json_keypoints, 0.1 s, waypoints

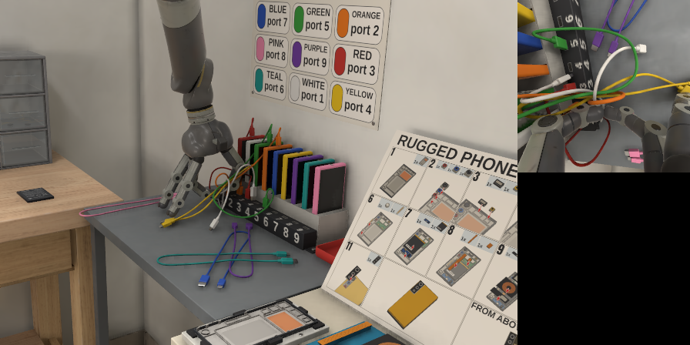R 737 -46 40, 15 -18 -97, -83 51 -23, 0, tips 0 -11 159, 30 121 161, 0 8 162, -30 125 157. Base. Camera -263 -810 473, 80 53 -29, 56 -83 4
{"arm": {"points": [718.7, -24.7, 157.0, 745.5, -51.2, 42.6, 728.9, -40.9, 38.1], "thumb": [0.0, -11.5, 159.4], "index": [30.3, 120.7, 160.5], "middle": [0.0, 8.3, 161.8], "ring": [-30.3, 124.7, 156.8]}, "base": [0.0, 0.0, 0.000]}

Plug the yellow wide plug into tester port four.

{"arm": {"points": [718.6, -25.1, 156.6, 745.8, -51.3, 42.3, 729.2, -41.0, 37.7], "thumb": [0.0, -7.6, 156.4], "index": [30.3, 120.7, 159.5], "middle": [0.0, 1.4, 157.9], "ring": [-30.3, 118.7, 161.7]}, "base": [-0.2, 0.0, 0.001]}
